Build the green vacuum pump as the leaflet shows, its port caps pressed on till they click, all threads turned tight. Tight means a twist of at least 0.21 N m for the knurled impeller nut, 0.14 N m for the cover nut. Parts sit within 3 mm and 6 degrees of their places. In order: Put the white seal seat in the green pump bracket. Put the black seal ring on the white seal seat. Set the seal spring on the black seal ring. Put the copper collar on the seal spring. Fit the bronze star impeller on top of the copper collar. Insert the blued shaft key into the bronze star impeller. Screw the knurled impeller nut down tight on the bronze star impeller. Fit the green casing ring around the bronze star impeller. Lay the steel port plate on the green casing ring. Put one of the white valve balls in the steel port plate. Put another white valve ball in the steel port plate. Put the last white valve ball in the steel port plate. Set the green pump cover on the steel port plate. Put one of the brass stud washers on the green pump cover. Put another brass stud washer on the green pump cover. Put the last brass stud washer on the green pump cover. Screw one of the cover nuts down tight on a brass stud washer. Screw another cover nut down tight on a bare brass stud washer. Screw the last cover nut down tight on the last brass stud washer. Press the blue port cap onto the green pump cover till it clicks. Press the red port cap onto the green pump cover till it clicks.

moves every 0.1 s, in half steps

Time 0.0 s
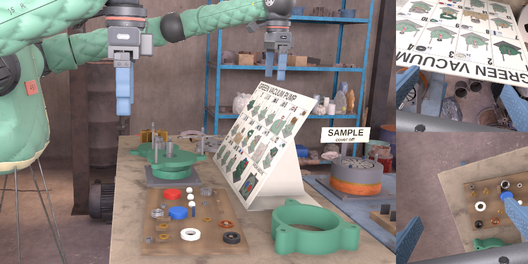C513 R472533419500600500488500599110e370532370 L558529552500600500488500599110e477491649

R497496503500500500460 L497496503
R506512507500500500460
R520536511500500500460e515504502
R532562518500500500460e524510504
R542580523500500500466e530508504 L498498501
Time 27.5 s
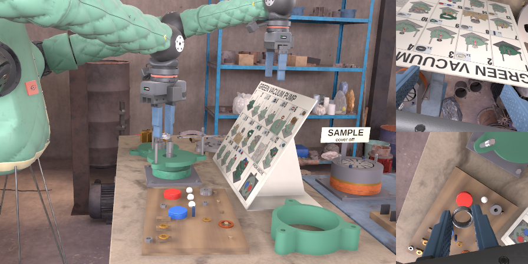C513 R482560493500600499563501577027e415479390 L558529552500600500488500599110e477491648

R500476615502502499500e589418587
R500486615e589428591
R500492615e588436595
R501496610e584450597
R500506594500502500500e577468586
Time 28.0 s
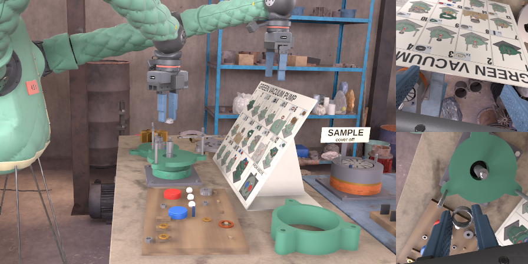C513 R483557522500600500564500577027e436459413 L558529552500600500488500599110e477491648

R501518575
R499538548
R498554523
R498558509
R499550504e534528511
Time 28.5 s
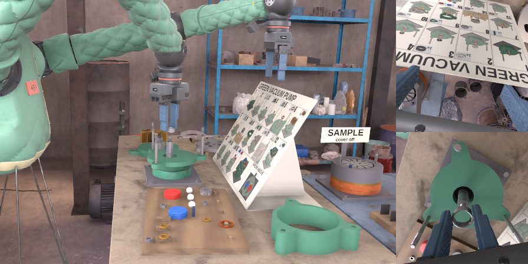C513 R483568533499600500565501576027e448457426 L558529552500600500488500599110e477491648

R499526502
R496508501
hold
hold
hold
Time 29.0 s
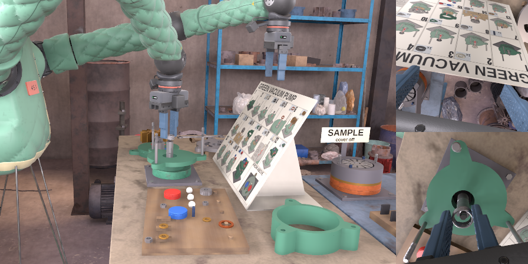C513 R483572533500600500565500576027e449459426 L558529552500600500488500599110e476491648

R499502502
R497506503
R497510503
R497508503501500498500
R499508502
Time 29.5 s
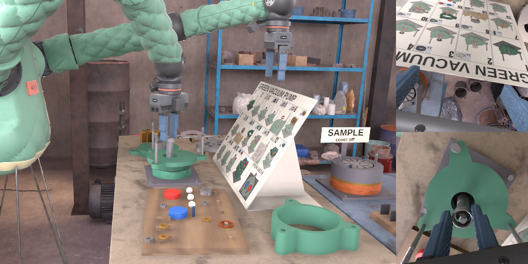C513 R483574533500600500565500576027e450460427 L558529552500600500488500599110e477491648

R498508501
R496510501
R497510503
R497510503
R497510503
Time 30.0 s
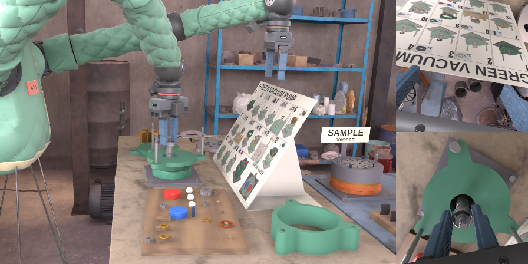C513 R483577533501600500565499576027e452461427 L558529552500600500488500599110e477491648

R496510501
R496510501
R497510503
R499510502
R497510503
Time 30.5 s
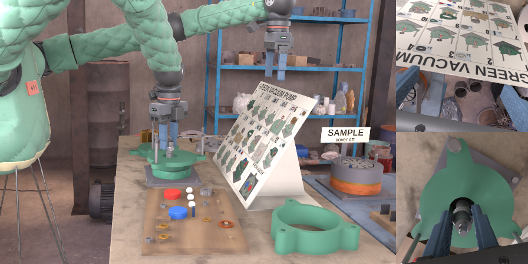C513 R483580533501600500565499576027e453462428 L558529552500600500488500599110e477491648

R496510501
R496508501
R497510503
R499510502
R499510502
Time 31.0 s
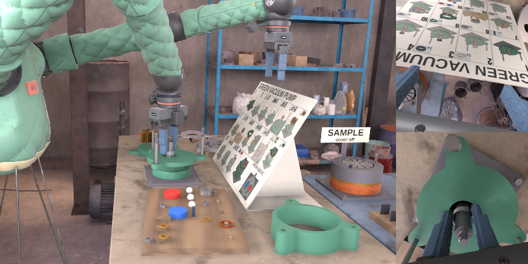C513 R483584533501600500565499576027e455463429 L558529552500600500488500599110e476491648

R497508503
hold
hold
hold
R496498501500500500511
Re510516499
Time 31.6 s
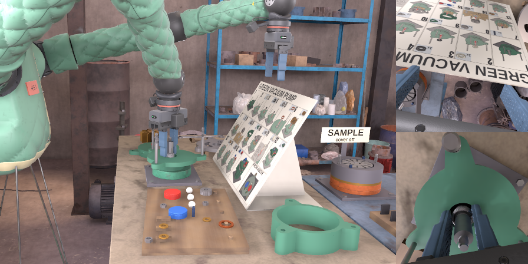C513 R483585533501600500565499576027e455463430 L558529552500600500488500599110e476491648

hold
R499496502
R499488502
R499462502
R498432501
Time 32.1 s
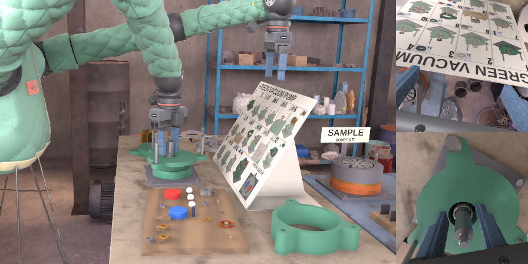C513 R483582533501600500565499576038e454463428 L559529552500600500488500599110e477491648

R498406501e468478482
R498396499e465480479
R503406489e464486475
R511428474499502502507e468498470
R522456446e466520454
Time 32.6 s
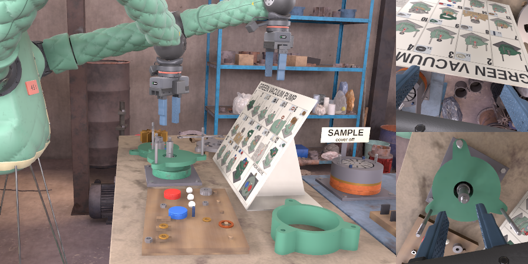C513 R484560531500600500565500576038e443457421 L558529552500600500488500599110e477491648

R532478422500502500500e461536438
R539492403e457548431
R540496399500502500500e461550436
R540500399e465552443
R542504399498502499500e466552445
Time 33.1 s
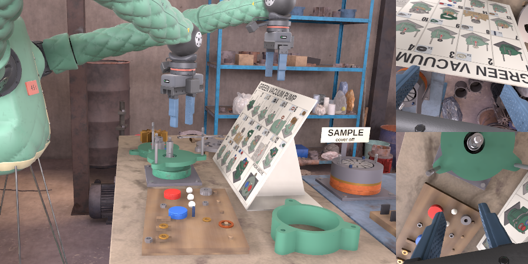C513 R494558507500600501566500575045e430467404 L558529552500600500488500599110e477491648

R542512399498502499500e467554451
R542520399e471554456
R540530399
R540536399498502499500
R537540406
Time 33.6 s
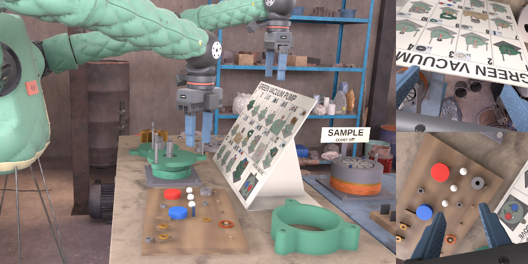C513 R505565481500600500567500574045e420481391 L558529552500600500488500599110e477491648

R538544408499502498500e490548478
R537548410500502500500e494546481
R536550408e498540486
R535548411e502532491
R532548416498502499500e505528494
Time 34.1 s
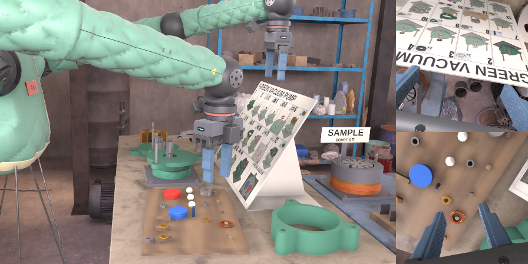C513 R515578457500600501568500573045e415492385 L558529552500600500488500599110e476491649

R525550436e512524499
R516550460e520514505
R505548482
R500542494
R498524501
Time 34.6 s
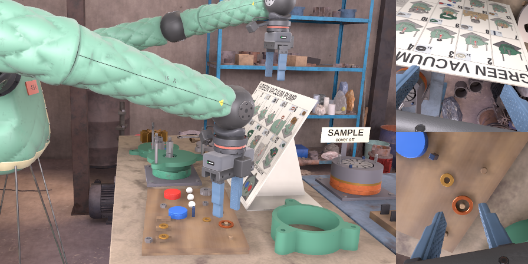C513 R519591447500600500569500573045e416497384 L558529552500600500488500599110e476491649

hold
hold
hold
R497506503
R497516503
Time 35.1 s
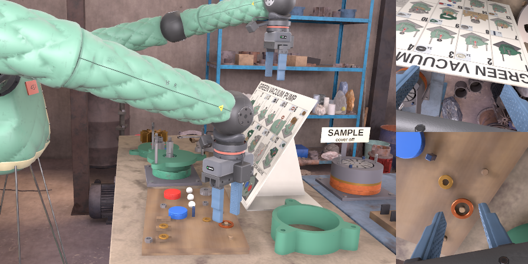C513 R519594447500600500569500573045e416497384 L558529552500600500488500599110e476491649

R499520502
R498514501
R496506501
R496500501
hold
R498496501500500500482
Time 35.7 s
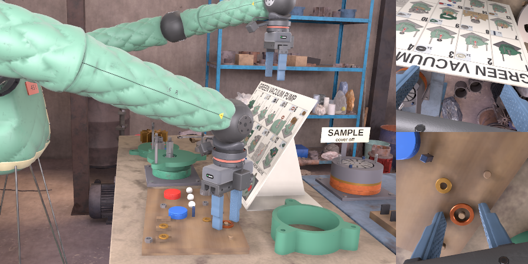C513 R519597447500600500569500573045e417498384 L558529552500600500488500599110e476491649

hold
hold
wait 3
R496496501500500500494
hold
R496490501
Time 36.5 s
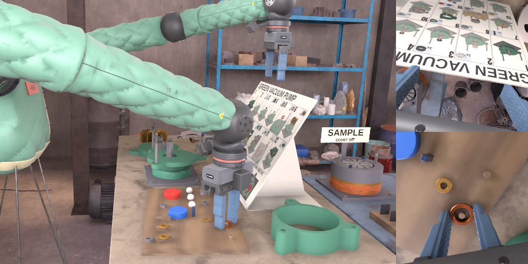C513 R519597447500600500569500573030e417498384 L558529552500600500488500599110e476491649

R499464502
R497434505
R491416519
R482412539e502480506
R471424565500498500500
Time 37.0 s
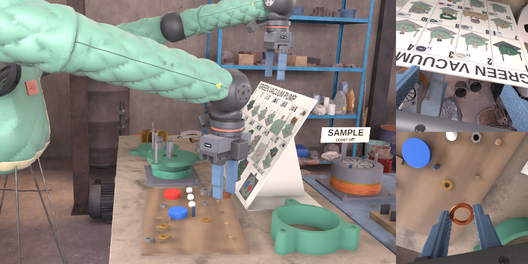C513 R517580452501600500569500573030e414495384 L558529552500600500488500599110e476491649

R462438586
R461448597
R460450599500498500500
R456450600e537454533
R456450600e537456535
